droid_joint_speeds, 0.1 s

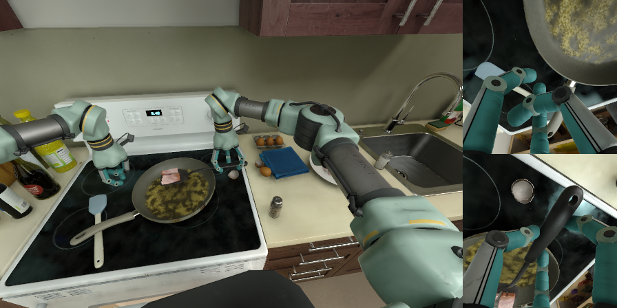R joints 90 20 -92 67 -128 117 18, 591 -146 184, -9 -9 -99, -98 17 7, 44, tips 0 -8 145, 33 24 147, -32 24 148. L joints 99 29 -110 69 -105 93 -88, 614 228 182, 0 0 -100, -13 -99 0, 21, tips 0 -28 100, 12 -7 147, -12 -7 147. Torso joints 466. Base. Head -15 40. Camera 110 -21 651, 74 -20 -65, -27 -96 0

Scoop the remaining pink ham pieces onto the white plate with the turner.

[0.00, 0.03, 0.07, 0.02, -0.08, 0.09, -0.05, 0.80, 0.000, 0.000, 0.000, 0.000, 0.000, 0.000, 0.000, 0.000, 0.000, 0.02, 0.03, -0.01, -0.04, 0.01, 0.02, -0.08, 0.85, 0.000, 0.000, 0.000, 0.000, 0.000, 0.000, 0.000, 0.000, 0.000, 0.000, 0.000, 0.000, 0.00, 0.00, 0.00]
